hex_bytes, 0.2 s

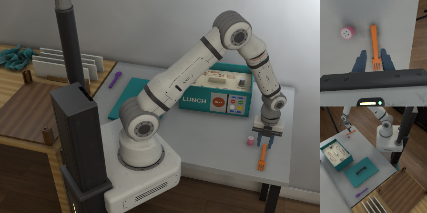R 398 1119 1180, -1 100 0, 95 1 -31, 31. Base. Camera 1177, -1 62 79, 100 1 0

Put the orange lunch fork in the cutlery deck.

80B814890800800800B70800800800
